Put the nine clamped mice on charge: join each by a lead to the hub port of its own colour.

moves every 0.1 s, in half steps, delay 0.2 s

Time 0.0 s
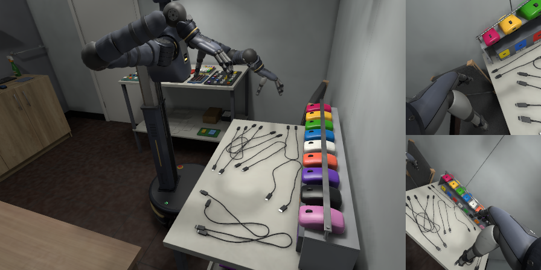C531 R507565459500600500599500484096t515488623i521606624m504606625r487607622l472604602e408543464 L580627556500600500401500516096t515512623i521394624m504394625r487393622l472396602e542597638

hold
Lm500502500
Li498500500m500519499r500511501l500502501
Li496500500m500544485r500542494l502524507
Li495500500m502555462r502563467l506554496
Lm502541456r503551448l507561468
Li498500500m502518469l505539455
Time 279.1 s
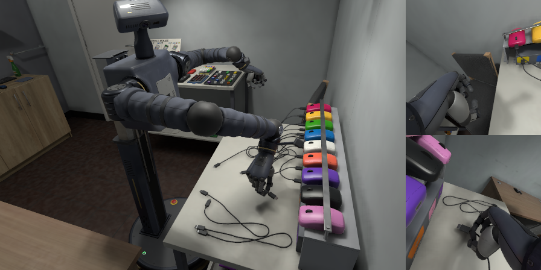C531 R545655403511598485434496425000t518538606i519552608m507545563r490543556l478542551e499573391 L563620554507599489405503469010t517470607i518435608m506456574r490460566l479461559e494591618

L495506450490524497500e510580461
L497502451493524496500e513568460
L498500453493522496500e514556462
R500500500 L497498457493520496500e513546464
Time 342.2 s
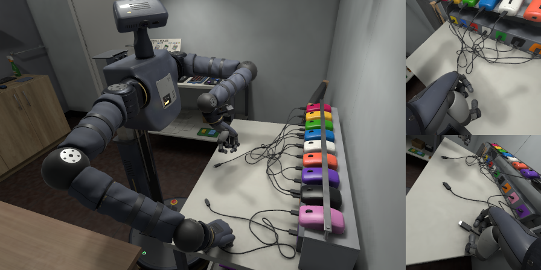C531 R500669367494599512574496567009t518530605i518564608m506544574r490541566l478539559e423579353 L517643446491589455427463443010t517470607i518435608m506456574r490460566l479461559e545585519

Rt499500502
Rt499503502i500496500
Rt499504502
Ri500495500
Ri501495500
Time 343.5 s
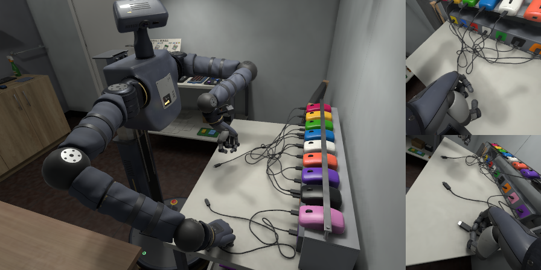C531 R500669367494599512574496567000t518536605i519553608m506544574r490541566l478539559e423579353 L517643446491589455427463443010t517470607i518435608m506456574r490460566l479461559e545585519

Rm500500498r500500498l501500498
Rm500500497
Ri500497499r500500498
hold
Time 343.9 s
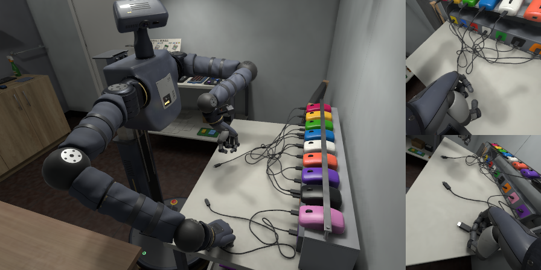C531 R500669367494599512574496567000t518537605i520552607m506544573r490541565l479539558e423579353 L517643446491589455427463443010t517470607i518435608m506456574r490460566l479461559e545585519

hold
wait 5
R499496502500494500500e507494498
R503478503500488500500
R515450507500476500500
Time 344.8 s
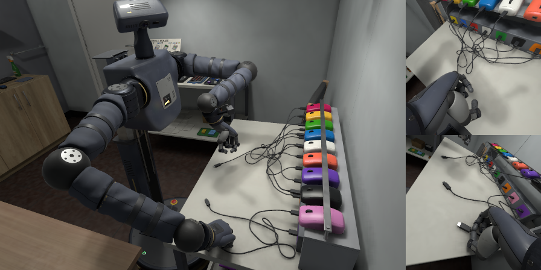C531 R500669367494599512574496567000t518537605i519552607m506544571r490541563l479539557e423579353 L517643446491589455427463443010t517470607i518435608m506456574r490460566l479461559e545585519

R521432513500462500500i501496499r500500499l500500499
R528434519500448500500t501504498i501496498m500500499
R533444523498438499500t501505498i501495498m500500498r500501498l500501498
R536454524499432497500t501506497i501494496
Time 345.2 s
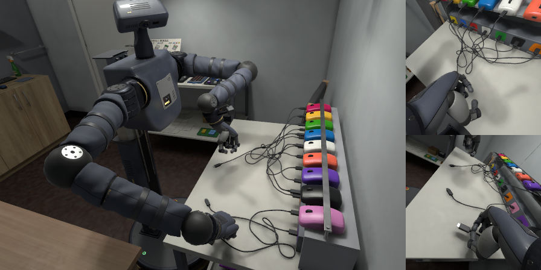C531 R502660368492599511561496579000t518537606i519552607m506544571r490541563l479539557e426577353 L517643446491589455427463443010t517470607i518435608m506456574r490460566l479461559e545585519

R536458524501432498500t501507497m500500498e591484510
R534462525500434500500t501508497i501493496r500500499e588482515
R534462525500434500500t501508496i501492495m500500498r500500498l500500499e584484520
R535464523501434498500t501509496m500500497r500500497l500501498e585484524
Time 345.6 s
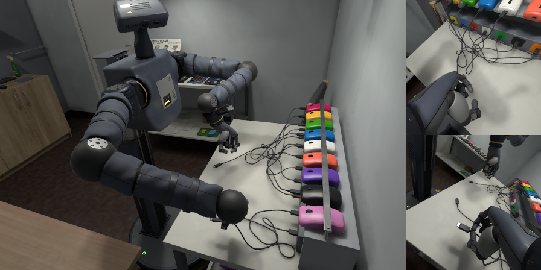C531 R510650373489599506516496599000t518537606i520551608m507544569r490541561l479540555e443574354 L517643446491589455427463443010t517470607i518435608m506456574r490460566l479461559e545585519

R535466523501434498500m500500497
R532466525500432500500m500500497r500501497l500501498
R532466525500432500500t501510495i501491494m500501498l500501498
R532468525501434498500t501509495i500491494m500501498
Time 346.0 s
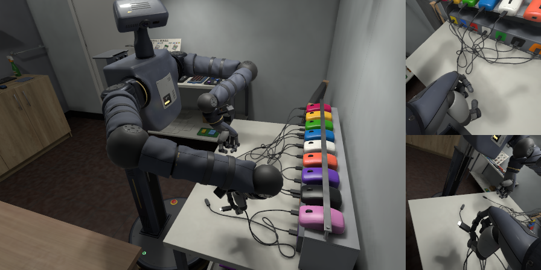C531 R517642378489599500467496594000t518538606i521551608m507544565r490541559l478541553e461570359 L517643446491589455427463443010t517470607i518435608m506456574r490460566l479461559e545584519

R532472525501434498500r499501499
R532476525501434498500
R531478527501434498500
R531480527502434501500
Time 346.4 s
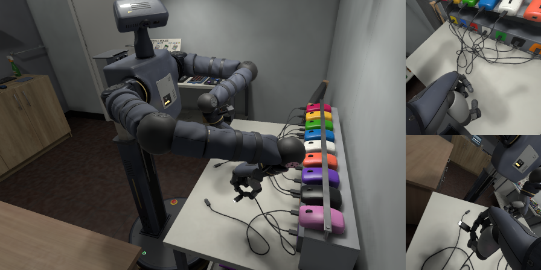C531 R524635383491600496425496566000t518538606i520551608m507545563r490542556l478542551e475568367 L517643446491589455427463443010t517470607i518435608m506456574r490460566l479461559e545585519

R530484526502432501500e546470546
R530488526500432500500e540464546
R530490526500434500500e532476539
R529494528502434501500e527486534
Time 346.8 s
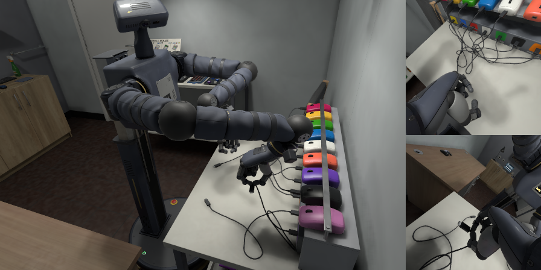C531 R531631388495600494402496520000t518538606i520551608m507545563r490543556l478542551e486564376 L517643446491589455427463443010t517470607i518435608m506456574r490460566l479461559e545585519

R530496526502432501500e520484529
R530498526502432501500e519486527
R530498526502434501500e516486524
R533500527502434501500e514486523
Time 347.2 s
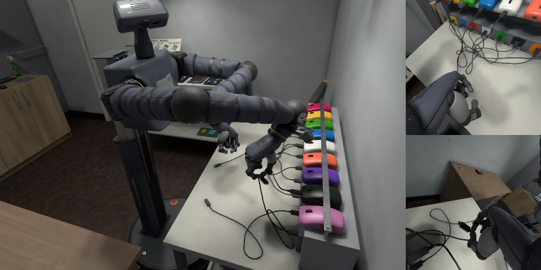C531 R538629394498600493405496470000t518538606i520551608m507545563r490543556l478542551e492559384 L517643446491589455427463443010t517470607i518435608m506456574r490460566l479461559e545585519

R538504525502434501500
R550514522502438501500
R558524516500448500500t501510495
R555524507500466500500
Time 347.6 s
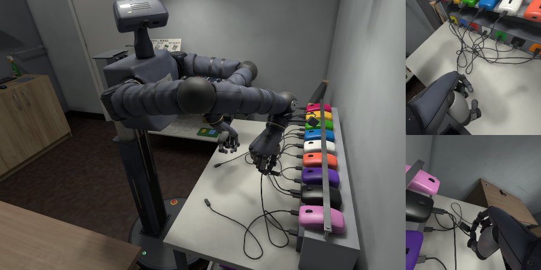C531 R545629400501600494431496428000t518538606i520551608m507545563r490543556l478542551e496557389 L517643446491589455427463443010t517470607i518435608m506456574r490460566l479461559e545585519

R545516497500482500500t501511494i501489493
R525508495t501513492i502487491
R507502498501498498500t501512493i502488492l500500499
Rt501509495i501491494r500501499
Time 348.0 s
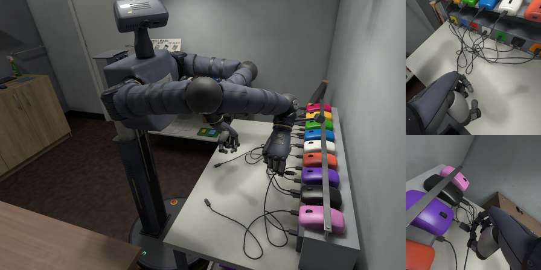C531 R557634402501600495454496411000t518538607i520552608m507545563r490543556l478542551e500560395 L517643446491589455427463443010t517470607i518435608m506456574r490460566l479461559e545585519

hold
R500500500500498500500
R502500501500490500500
R504498499499484502500
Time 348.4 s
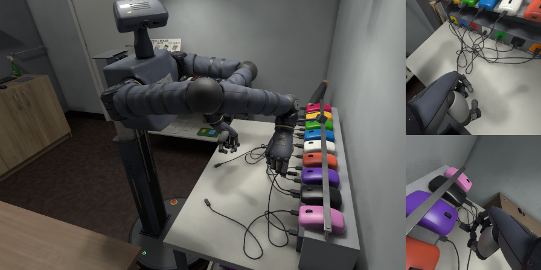C531 R558634401502600495455496411000t518538607i520551609m507545563r490543556l478542550e500560395 L517643446491589455427463443010t517470607i518435608m506456574r490460566l479461559e545585519

R504498499499488502500
R504498499
R504500499
R504500499
